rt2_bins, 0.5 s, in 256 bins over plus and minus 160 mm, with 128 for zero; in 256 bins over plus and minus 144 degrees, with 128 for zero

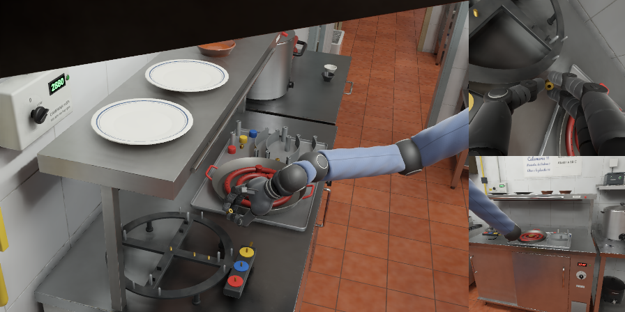R 875 -498 115, 49 -49 -72, -8 -85 52, 3, tips 0 -14 177, 15 11 178, -15 11 178. Base. Camera 1215 726 1070, -23 -83 -51, -97 23 5

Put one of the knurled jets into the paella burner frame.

0 167 174 128 140 133 127 255 128 128 128 128 128 128 128 128 128 128 128 128
